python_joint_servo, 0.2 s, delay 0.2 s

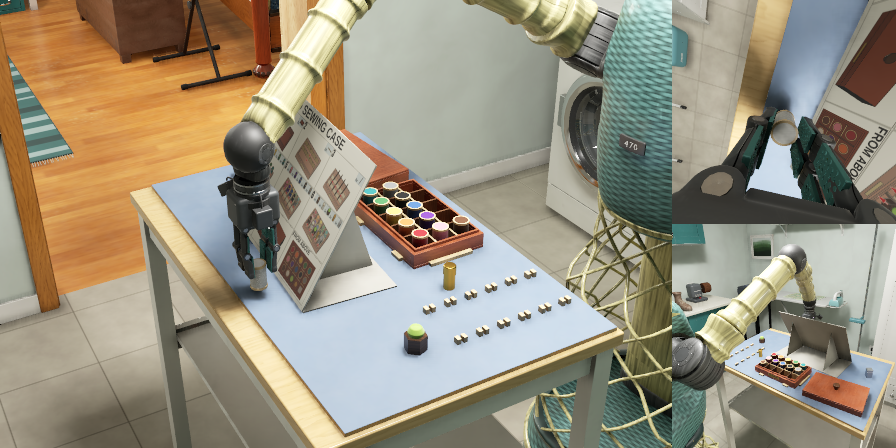R joints 125 12 14 76 -24 -53 111, 906 -255 84, 0 -1 -100, -99 13 0, 30. Torso joints 605. Base. Camera 1631 1027 1032, -49 -70 -51, -81 59 -3
arm.servo_j([2.186, 0.214, 0.238, 1.320, -0.417, -0.925, 1.930])
arm.gripper.move(0.030)
torso.move(0.605)
base.move(0.000, 0.000, 0.000)

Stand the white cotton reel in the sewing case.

arm.servo_j([2.233, 0.139, 0.278, 1.322, -0.384, -0.976, 1.994])
arm.gripper.move(0.026)
